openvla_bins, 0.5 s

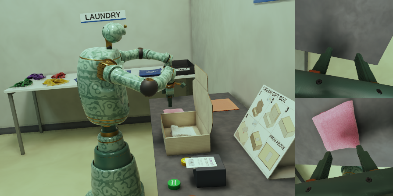R 140 27 1814, 6 83 56, 4 56 -83, 54. L 165 -94 2200, 8 96 27, -100 8 0, 50. Base. Camera 638, -8 -96 -27

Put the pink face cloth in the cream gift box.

130 104 150 76 133 128 140 128 128 128 128 128 128 117 128 128 128
